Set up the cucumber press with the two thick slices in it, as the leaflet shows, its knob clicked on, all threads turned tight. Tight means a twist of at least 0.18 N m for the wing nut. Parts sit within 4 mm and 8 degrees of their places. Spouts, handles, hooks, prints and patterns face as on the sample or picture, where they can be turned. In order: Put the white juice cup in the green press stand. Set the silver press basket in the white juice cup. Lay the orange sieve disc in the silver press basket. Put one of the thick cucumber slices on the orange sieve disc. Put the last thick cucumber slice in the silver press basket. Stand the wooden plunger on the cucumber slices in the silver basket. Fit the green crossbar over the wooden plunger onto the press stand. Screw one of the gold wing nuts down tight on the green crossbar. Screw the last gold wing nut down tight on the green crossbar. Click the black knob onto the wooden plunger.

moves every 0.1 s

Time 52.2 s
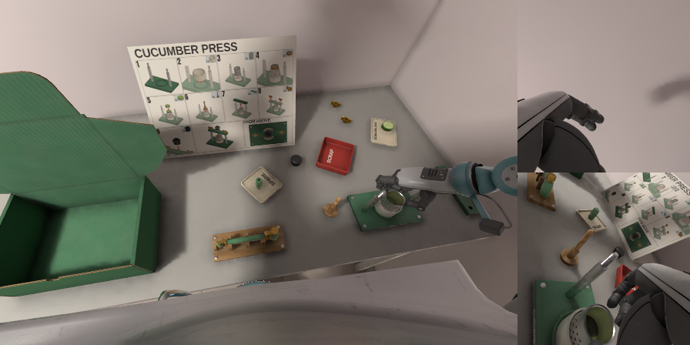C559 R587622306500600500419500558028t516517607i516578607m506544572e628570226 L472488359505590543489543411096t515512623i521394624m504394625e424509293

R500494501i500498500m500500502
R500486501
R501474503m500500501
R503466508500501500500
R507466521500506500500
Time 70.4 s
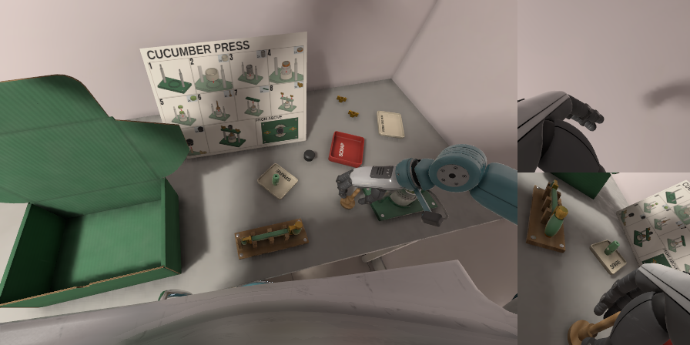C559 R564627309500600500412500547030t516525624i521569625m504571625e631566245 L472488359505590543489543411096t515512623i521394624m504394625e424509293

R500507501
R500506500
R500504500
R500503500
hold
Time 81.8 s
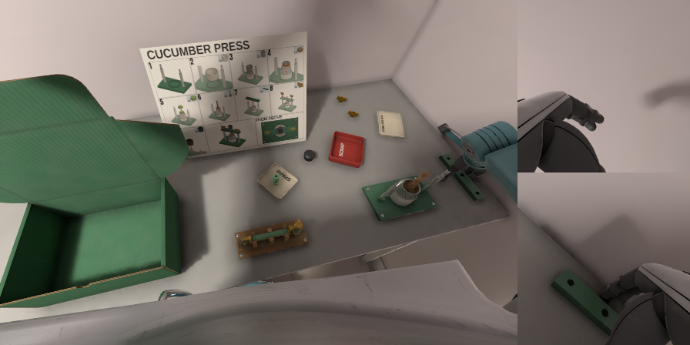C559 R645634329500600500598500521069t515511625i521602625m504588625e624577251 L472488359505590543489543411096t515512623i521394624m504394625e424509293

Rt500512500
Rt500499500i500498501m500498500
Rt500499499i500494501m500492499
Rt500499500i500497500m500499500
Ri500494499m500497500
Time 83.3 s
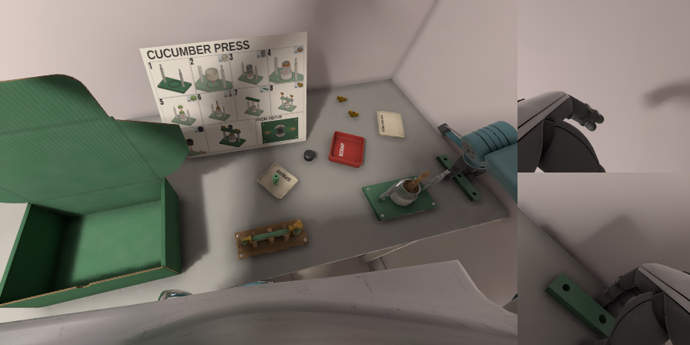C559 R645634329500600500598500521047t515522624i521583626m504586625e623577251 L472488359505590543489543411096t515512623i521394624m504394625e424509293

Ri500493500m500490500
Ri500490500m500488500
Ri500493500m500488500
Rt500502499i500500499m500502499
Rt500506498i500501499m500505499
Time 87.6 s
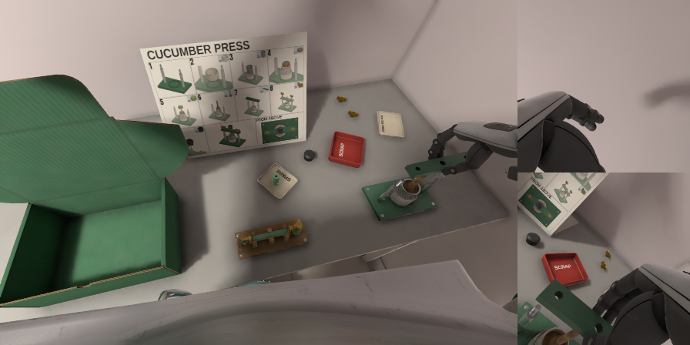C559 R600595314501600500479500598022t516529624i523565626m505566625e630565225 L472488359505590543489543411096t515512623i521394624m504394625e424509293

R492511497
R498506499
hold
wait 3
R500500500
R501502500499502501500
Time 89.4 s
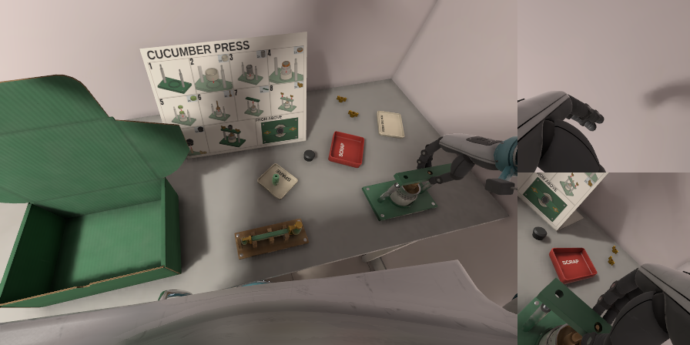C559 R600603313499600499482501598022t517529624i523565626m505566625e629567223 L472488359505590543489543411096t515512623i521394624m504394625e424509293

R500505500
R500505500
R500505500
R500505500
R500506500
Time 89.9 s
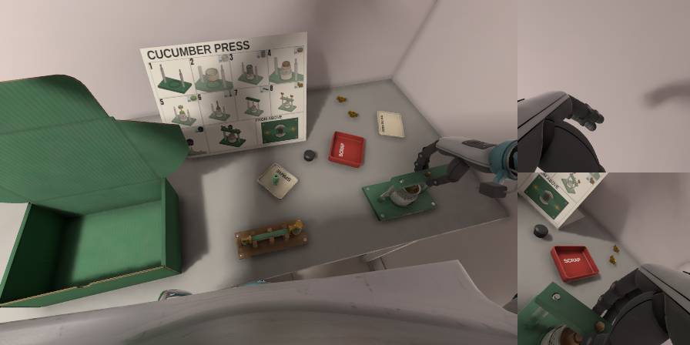C559 R600605313499600499482501598022t517528624i523565626m505566625e628568222 L472488359505590543489543411096t515512623i521394624m504394625e424509293

R500507500
R500505500
R500504500
R500504499
R500503499
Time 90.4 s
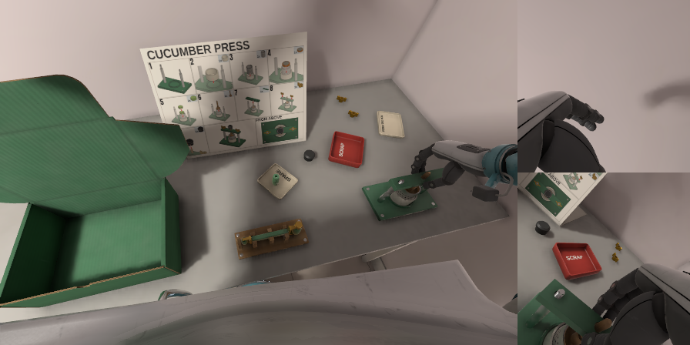C559 R600609313499600499482501598022t517528624i523565626m505566625e628569222 L472488359505590543489543411096t515512623i521394624m504394625e424509293

hold
R500500500
hold
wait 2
Rt502517495i498488496m500494498
R500499500t500501500i500499500m500499500
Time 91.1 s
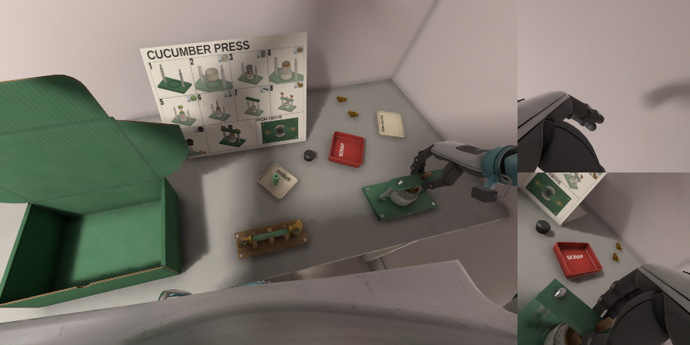C559 R600609313499600499482501598022t517528624i523565626m505566625e627569222 L472488359505590543489543411096t515512623i521394624m504394625e424509293

R500498500t500499500i500501500m500501500
R500497500t500499500i501502500m500502500
R500494500t500499500i500502500m500502500
R500489500t500498500i500502500m500503500
R501480501500502500500t500493500i499508500m500507500
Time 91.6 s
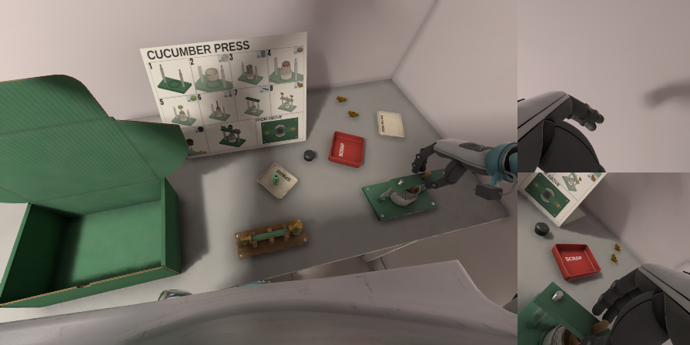C559 R600606313499600499482501598028t516525625i523568626m505569625e628568222 L472488359505590543489543411096t515512623i521394624m504394625e424509293

R502473505500505500500t499494500i499507500m500505500
R507477520500510500500e511486523
R511487535500516500500m499501500e514480536
R511503545500520500500
R506514546500521500500i499499500
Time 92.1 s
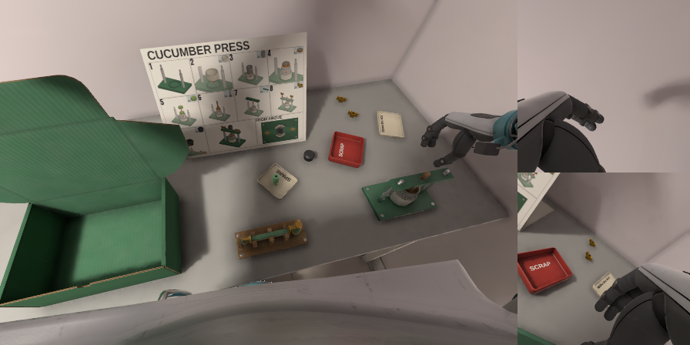C559 R603599326499600499504501600040t516519625i522575626m504574626e633560237 L472488359505590543489543411096t515512623i521394624m504394625e424509293

R502517538501517499500e509464544
R501515528501513499500e504474534
R501514522501511500500e496501525
R500514523501510500500e487531520
R497518531501510500500e476549525
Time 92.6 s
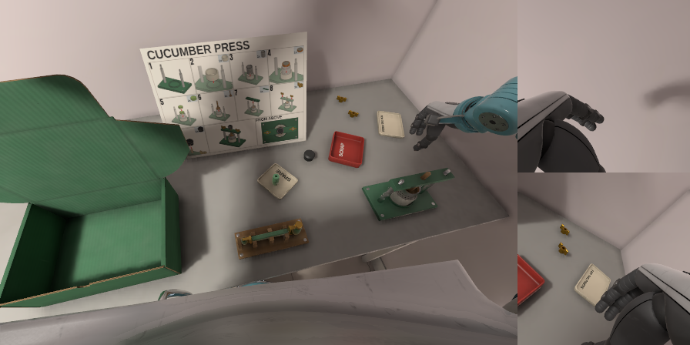C559 R604607342499600499529501596040t516519625i521574626m504575626e633556254 L472488359505590543489543411096t515512623i521394624m504394625e424509293

R494522541500509500500
R489521547500506499500
R485517548
R481512548
R479507548
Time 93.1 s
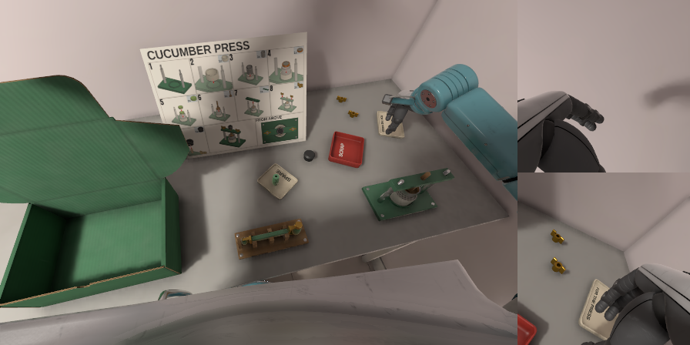C559 R598616365500600499538501593040t516519625i521574626m504575626e614575274 L472488359505590543489543411096t515512623i521394624m504394625e424509293

R478505548
R478506548
R479508545
R481511541
R488514528
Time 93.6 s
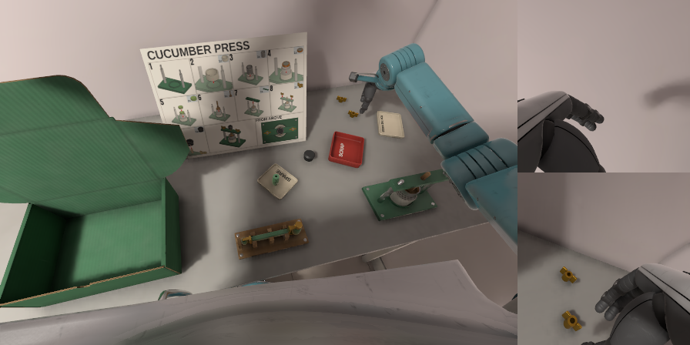C559 R587620389500600499538501593040t516519625i521574626m504575626e592573295 L472488359505590543489543411096t515512623i521394624m504394625e424509293

R494516514
R499512504
hold
hold
R501500500
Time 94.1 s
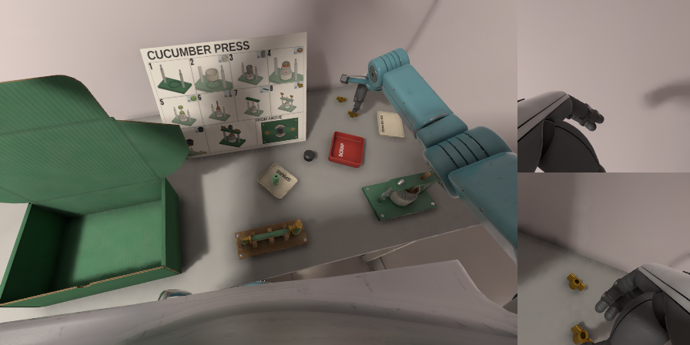C559 R585625393500600500537500593040t516519625i521574626m504575626e587572298 L472488359505590543489543411096t515512623i521394624m504394625e424509293

hold
R501503500500499500500t500501500i500497500m500499500
R501510500500498500500t500508499i500493499m500497499
R501516500501498500500t500502500i500497500m500498500
R501520500t500505499i500496499m500498499
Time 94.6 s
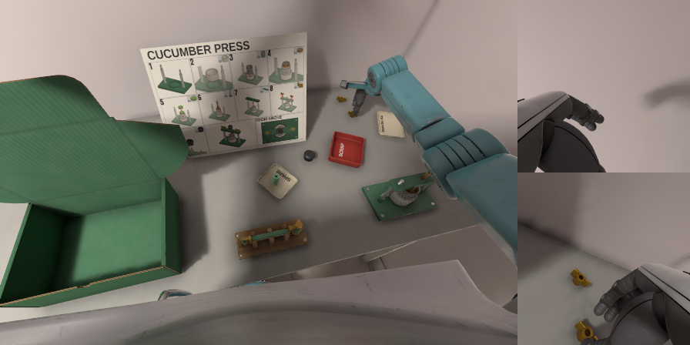C559 R586629393500600500535500594033t516523624i521569626m504572625e587573298 L472488359505590543489543411096t515512623i521394624m504394625e424509293

R500518500t501514497i500491498m500494499
R499513500t499500500i500501500m500498500
R500508500
Ri500506501
hold
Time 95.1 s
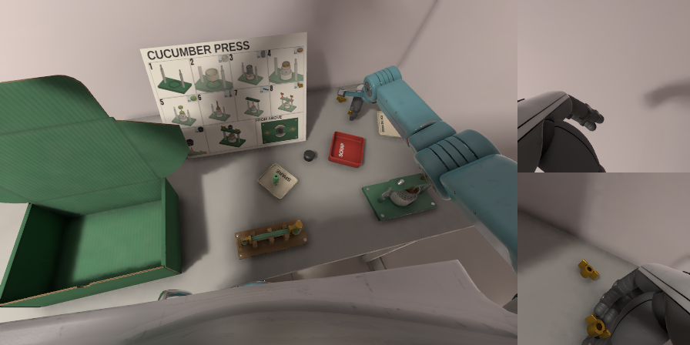C559 R586634393500600501535500594031t515524624i521570625m504570625e585574298 L472488359505590543489543411096t515512623i521394624m504394625e424509293

hold
Rt500505500i500495500m500496500
hold
R500500500i500494500m500495500
Rt500504500i500494500m500495500
Ri500494500m500495500
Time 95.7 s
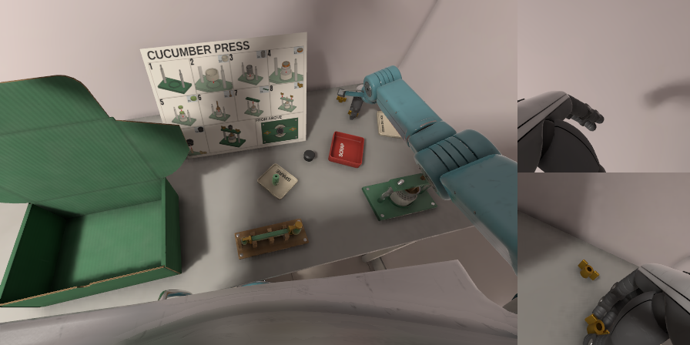C559 R586634393500600501535499594018t515530624i521562626m504564625e585574298 L472488359505590543489543411096t515512623i521394624m504394625e424509293

Rt500503500i500494500m500495500
Rt500503500i500494500m500495500
Rt500504500i500494500m500495500
Rt500499500i500499499m500495500
Ri500500499m500495500
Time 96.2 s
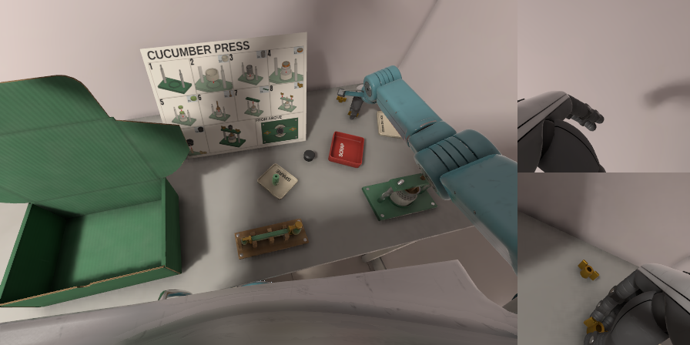C559 R585634393500600501535499594011t515531625i521557626m504556625e585574298 L472488359505590543489543411096t515512623i521394624m504394625e424509293

Rm500495500
Rt501505499i500497499m500500499
Rt501511497i499493498m500500498
Rt501516496i499491497m501498498
R500497500t500512497i499492498
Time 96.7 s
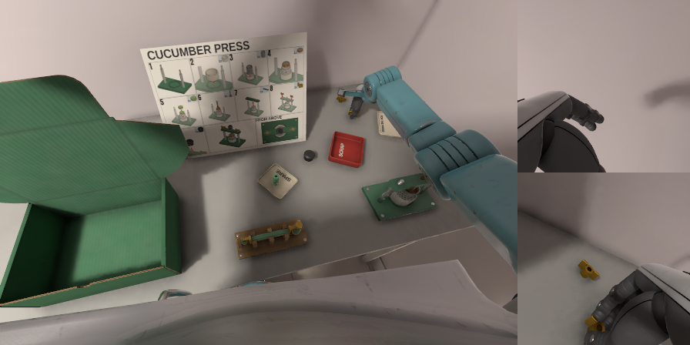C559 R585634393500600501535500594008t515533624i521556625m504556625e585574298 L472488359505590543489543411096t515512623i521394624m504394625e424509293

R500491500
R500482499t500510497i500492497
R501471497
R503463492499497501500
R507458483499491501500e535495486
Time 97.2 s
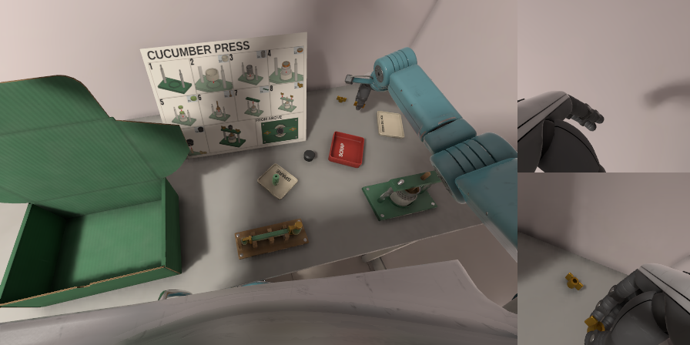C559 R586620391499600500532500595008t515533624i522556625m505556625e591573296 L472488359505590543489543411096t515512623i521394624m504394625e424509293

R511460473500483500500t501512496i499492497m500495498
R514468464500476500500t501513496i499491497
R515477460499471500500t502515495i499490496
R516485459499470500500
R515490461499470501500m500494497
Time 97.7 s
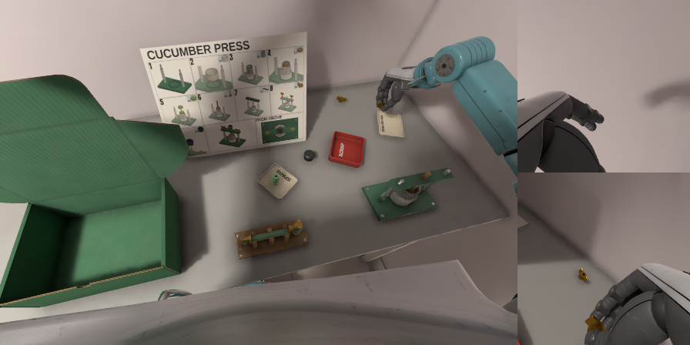C559 R594607371500600500487500599007t515533624i522555625m504556625e614570280 L472488359505590543489543411096t515512623i521394624m504394625e424509293

R515492462499470501500
R515493463500470501500
R515494463500470500500
R514494464500470500500
R514493464499470501500
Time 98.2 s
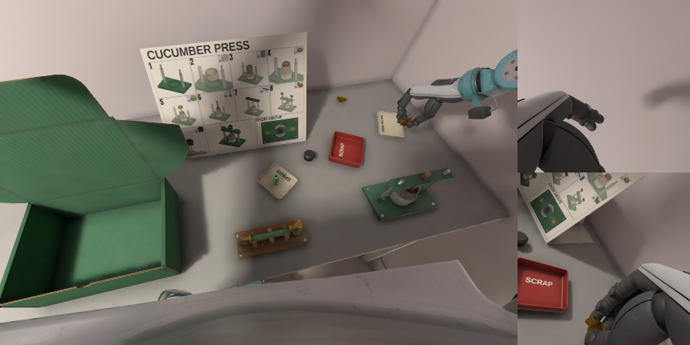C559 R601603352500600500437500578007t515533624i522555625m504555625e628561266 L472488359505590543489543411096t515512623i521394624m504394625e424509293

R515493464499470501500
R516494463500470501500
R516494461500470500500
R517494458499470500500
R518494457499471500500
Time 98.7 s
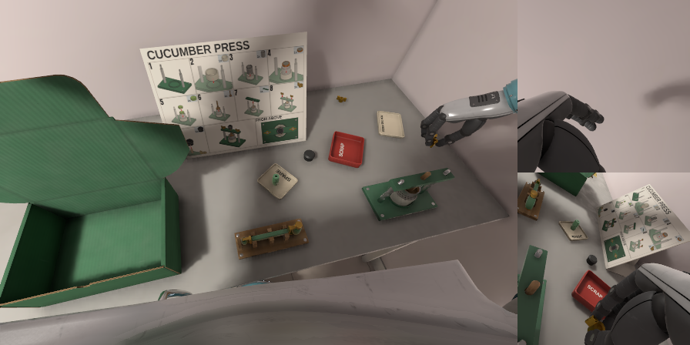C559 R609600331500600500406500534007t515533624i522555625m504556625e634552257 L472488359505590543489543411096t515512623i521394624m504394625e424509293

R517496456500473501500e507489482
R515499461500479501500e503504482
R511505473499487500500e500510486
R507507485499494500500
Rt500512497i499492497m501495498
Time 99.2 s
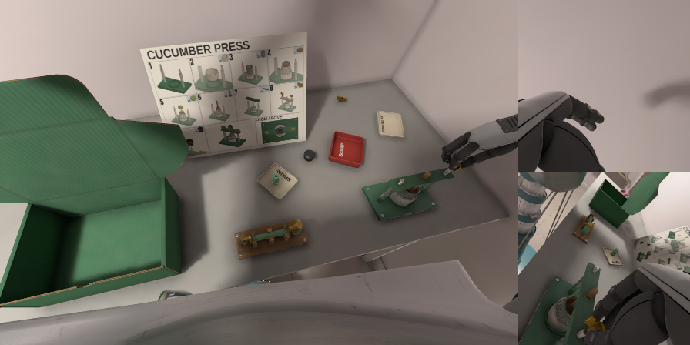C559 R615600317499600500400499507007t515533624i522555625m504556625e635552249 L472488359505590543489543411096t515512623i521394624m504394625e424509293

Rt500509498i499494498m500496499
R501500500
Rt501510497m500496498
hold
hold
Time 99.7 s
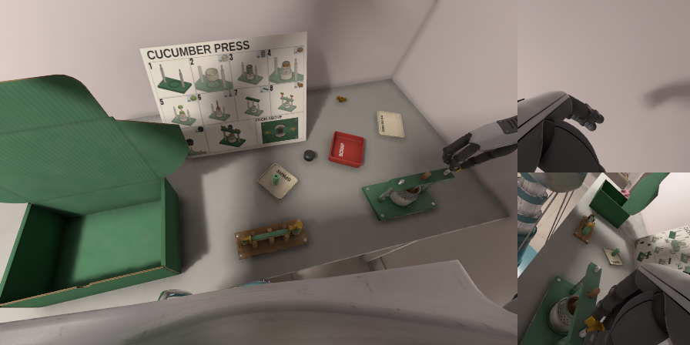C559 R615600316499600500400499507007t515533624i522555625m504555625e635552249 L472488359505590543489543411096t515512623i521394624m504394625e424509293

R500501499500498500500
R499503499501493502500
R499504499501491503500
R500505499501492503500
R500505499500495501500
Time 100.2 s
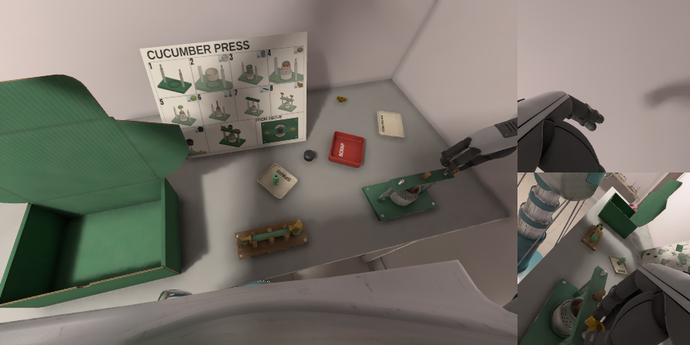C559 R615602316496600501400496497007t515533624i522555625m504555625e635551251 L472488359505590543489543411096t515512623i521394624m504394625e424509293

R499505499
R499505500
R500506500
R500505500500505501500
R499503500500514501500
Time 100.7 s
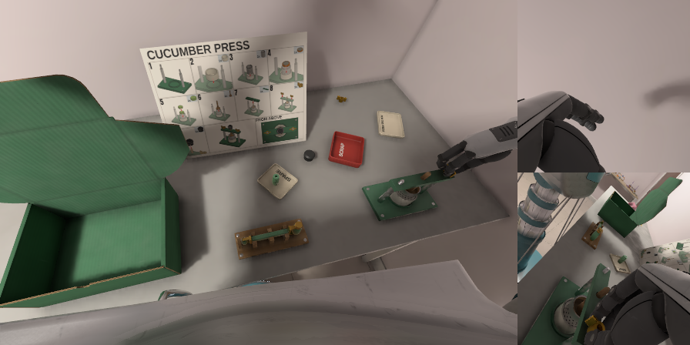C559 R614605316495600500400495500008t515533624i522555625m504556625e635553251 L472488359505590543489543411096t515512623i521394624m504394625e424509293

R499501500500525500500t500511497i499492497
R499501500500537499500t501513496
R499501500501544500500t501514496i499492497m501495498
R500500500501547500500t503515495m501494497
R500500501500543500500
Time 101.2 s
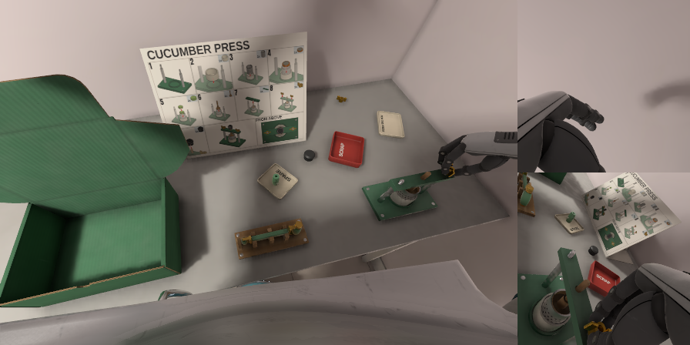C559 R614605316498600503424496565007t512534624i522553625m504557625e632564233 L472488359505590543489543411096t515512623i521394624m504394625e424509293

R500500501500535500500t506514496i499493497
R500500501501524501500t505512496i499494497
Rt505509498i499495498m500494498e498501491
R500500500500503500500
Rt505510497i499495498
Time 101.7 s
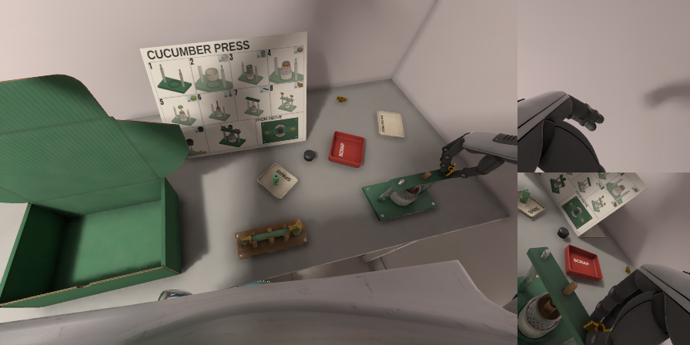C559 R614605316498600504446495584007t513533624i521554625m504556626e629567225 L472488359505590543489543411096t515512623i521394624m504394625e424509293

hold
hold
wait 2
R501501500
hold
Rt504510497i499494498m500494497
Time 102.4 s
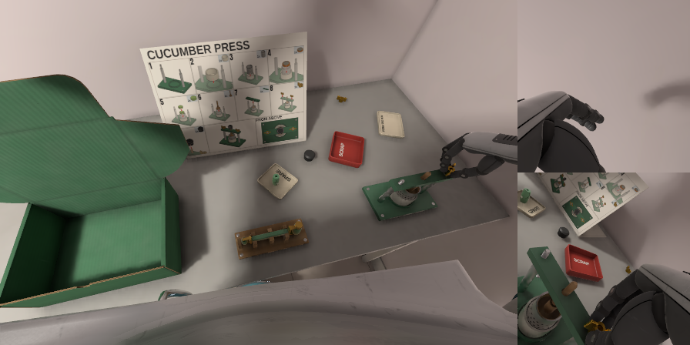C559 R614605316498600504446495584007t514533624i521554625m504556626e629566225 L472488359505590543489543411096t515512623i521394624m504394625e424509293

Rt504512497i499493498
Rt505513496i499492497m500493497
Rt503511497i499493497m501495498
R500500501t501504499i500497499m500498499
R500500502499500499500t500499500i500501500m500501500
